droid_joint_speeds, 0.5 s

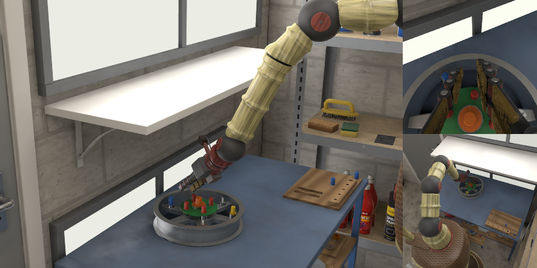R joints -14 55 33 67 -111 33 -31, 816 47 109, 63 -37 -68, -52 -85 -1, 25. Torso joints 410. Base. Camera 172 1495 819, 36 -87 -32, -92 -39 2

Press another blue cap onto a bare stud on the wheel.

[0.23, -0.39, 0.38, 0.30, -0.48, 0.06, 0.45, 0.79, 0.000, 0.000, 0.000, 0.000]
